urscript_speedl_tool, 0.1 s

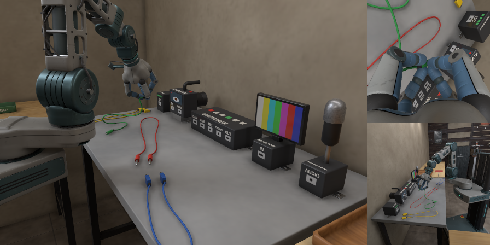R -148 248 1109, 21 84 49, 87 -39 30, 9, tips 0 -19 154, 10 0 150, 0 9 150, -15 0 154. Base. Camera 391, 0 31 95, 100 0 0

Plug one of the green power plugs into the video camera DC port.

speedl(in_tool([0.040, 0.023, 0.201, -0.62, -0.28, 0.91]), a=5)
rq_move(255)
set_thumb([0.000, 0.000, 0.000])
set_index([0.000, 0.000, 0.000])
set_middle([0.000, 0.000, 0.000])
set_ring([0.000, 0.000, 0.000])
set_base([0.000, 0.000, 0.00])
